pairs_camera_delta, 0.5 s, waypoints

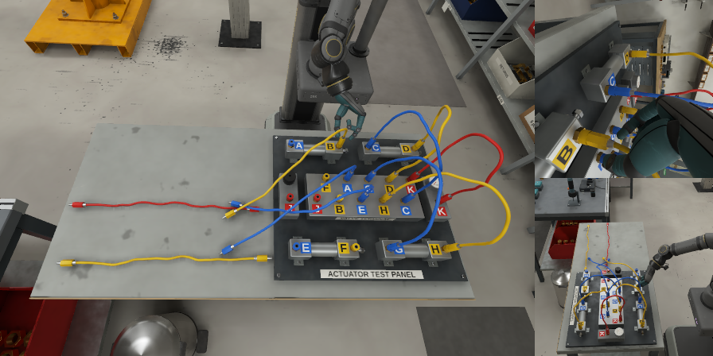R 214 -118 687, -20 91 37, 97 24 -7, 13, tips 13 21 104, 13 57 105, 6 37 61. Base. Camera 1482, 5 -44 -89

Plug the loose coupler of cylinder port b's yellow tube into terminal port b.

position x=-10 y=-53 z=-52 rotation rx=+1.2 ry=+3.1 rz=+5.1 grip=-1 thumb thumb_x=+0 thumb_y=+1 thumb_z=+0 index index_x=+0 index_y=-1 index_z=+0 middle middle_x=+0 middle_y=+0 middle_z=+1 | base forward=+0 left=+0 turn_left=+0.0
